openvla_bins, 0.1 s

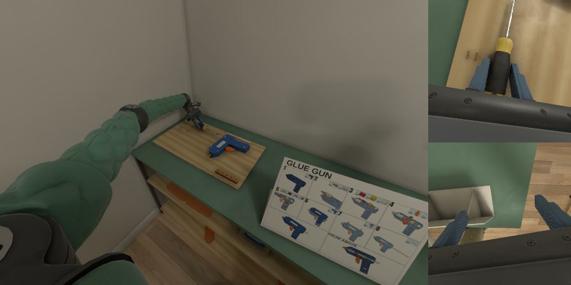R 724 59 406, 0 76 65, 94 22 -26, 110. L -95 -118 1124, 52 82 26, -55 55 -63, 33. Base. Head 20 40. Camera 1480, 0 -76 -65

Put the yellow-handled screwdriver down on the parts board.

128 128 128 128 128 128 255 128 128 128 128 128 128 43 128 128 128 128 128
